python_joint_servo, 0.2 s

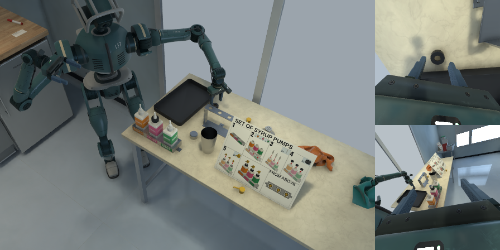R joints 30 56 32 143 -75 78 16, 320 -211 444, 64 73 -23, 75 -67 -3, 110. L joints 94 83 -111 87 -89 73 11, 393 538 57, -1 0 -100, 14 -99 0, 56. Torso joints 381. Base. Camera 1637 -225 1420, -61 28 -74, 41 91 1
right.servo_j([0.520, 0.980, 0.558, 2.488, -1.317, 1.354, 0.287])
right.gripper.move(0.110)
left.servo_j([1.633, 1.447, -1.933, 1.512, -1.548, 1.277, 0.201])
left.gripper.move(0.056)
torso.move(0.381)
base.move(0.000, 0.000, 0.000)

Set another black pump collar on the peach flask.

right.servo_j([0.510, 0.971, 0.563, 2.493, -1.321, 1.357, 0.283])
left.servo_j([1.614, 1.420, -1.995, 1.484, -1.532, 1.196, 0.214])
torso.move(0.383)
